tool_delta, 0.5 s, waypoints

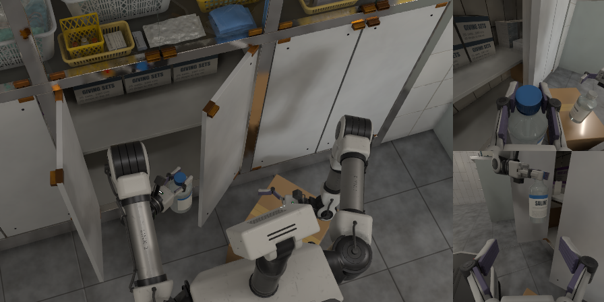R 200 1690 779, -100 8 1, 1 -1 100, 96. L -46 1592 833, 59 21 78, 80 1 -61, 35. Camera 2257, 5 86 50, 100 -6 0

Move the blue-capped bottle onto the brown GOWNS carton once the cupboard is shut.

R503486622508499501500 L480580488493500501491
